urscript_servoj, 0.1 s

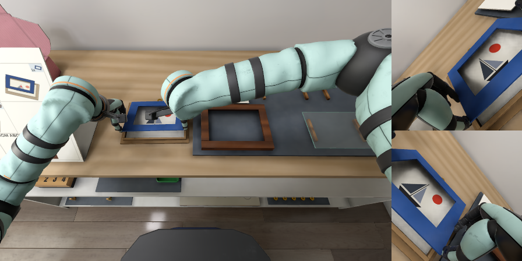R joints 101 31 -89 103 87 -93 127, 487 31 810, -17 -2 -99, 99 2 -17, 17, tips 13 19 105, 13 59 105, 5 36 62. L joints 36 43 -17 125 79 -126 90, 481 219 805, -15 -2 -99, -99 -3 15, 16, tips 11 -20 104, 12 -60 105, 5 -36 61. Torso joints 160. Base. Head 0 46. Camera 194 1 1255, 51 0 -86, 0 -100 0
servoj([1.7712, 0.5378, -1.5539, 1.8005, 1.5242, -1.6278, 2.2196]) # right
rq_move(202) # right
set_thumb([0.013, 0.019, 0.105]) # right
set_index([0.013, 0.059, 0.105]) # right
set_middle([0.005, 0.036, 0.062]) # right
servoj([0.6286, 0.7519, -0.3041, 2.1774, 1.3802, -2.2049, 1.5794]) # left
rq_move(205) # left
set_thumb([0.011, -0.020, 0.104]) # left
set_index([0.012, -0.060, 0.105]) # left
set_middle([0.005, -0.036, 0.061]) # left
set_torso([0.160])
set_base([0.000, 0.000, 0.0000])
set_head([0.0003, 0.7977])

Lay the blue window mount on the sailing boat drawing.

servoj([1.7730, 0.5235, -1.5596, 1.7957, 1.5272, -1.6345, 2.2303]) # right
rq_move(206) # right
set_thumb([0.017, 0.020, 0.104]) # right
set_index([0.014, 0.059, 0.105]) # right
set_middle([0.005, 0.037, 0.063]) # right
servoj([0.6171, 0.7489, -0.3058, 2.1809, 1.3727, -2.1946, 1.5745]) # left
rq_move(206) # left
set_thumb([0.013, -0.020, 0.104]) # left
set_index([0.013, -0.059, 0.105]) # left
